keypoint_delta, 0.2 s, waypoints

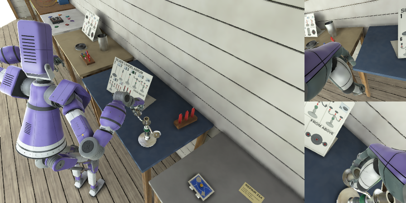R -100 835 777, 0 100 1, 72 -1 70, 22, tips 11 28 124, 24 64 125, 7 66 126, -10 43 56. L -730 782 1195, 32 94 -11, -35 1 -94, 37, tips 15 -11 124, 15 -82 125, 6 -44 74, -10 -40 66. Base. Camera 1035, -1 70 72, 100 1 0

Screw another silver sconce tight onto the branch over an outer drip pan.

R500500499506499518496500481t508526490i498485495m499484494r500499500 L500501499500500501500500501t500500500i500500500m500500500r500499499 B500500500
